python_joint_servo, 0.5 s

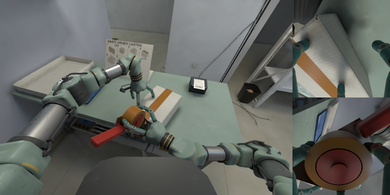R joints 39 37 -84 136 -23 -47 93, 387 54 208, 60 80 0, 8 -6 99, 99, tips 0 -61 146, 47 27 147, -49 27 147. L joints 79 11 -81 62 -126 106 70, 576 25 120, -11 -17 -98, 58 79 -20, 131, tips 0 73 147, 64 -37 146, -63 -37 147. Torso joints 398. Base. Head 0 46. Camera 104 0 634, 70 0 -72, 0 -100 0
right.servo_j([0.680, 0.648, -1.470, 2.381, -0.401, -0.824, 1.623])
right.gripper.move(0.099)
right.move_thumb(0.000, -0.061, 0.146)
right.move_index(0.047, 0.027, 0.147)
right.move_middle(-0.049, 0.027, 0.147)
left.servo_j([1.375, 0.191, -1.411, 1.075, -2.192, 1.855, 1.213])
left.gripper.move(0.131)
left.move_thumb(0.000, 0.073, 0.147)
left.move_index(0.064, -0.037, 0.146)
left.move_middle(-0.063, -0.037, 0.147)
torso.move(0.398)
base.move(0.000, 0.000, 0.000)
head.move(-0.001, 0.800)

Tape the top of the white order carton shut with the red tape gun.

right.servo_j([0.623, 0.682, -1.445, 2.251, -0.611, -0.651, 1.689])
right.gripper.move(0.084)
right.move_thumb(0.000, -0.022, 0.140)
right.move_index(0.004, -0.001, 0.131)
right.move_middle(-0.004, -0.001, 0.130)
left.servo_j([1.366, 0.181, -1.428, 1.070, -2.213, 1.844, 1.224])
left.gripper.move(0.116)
left.move_index(0.059, -0.027, 0.148)
left.move_middle(-0.064, -0.034, 0.147)
head.move(0.002, 0.800)
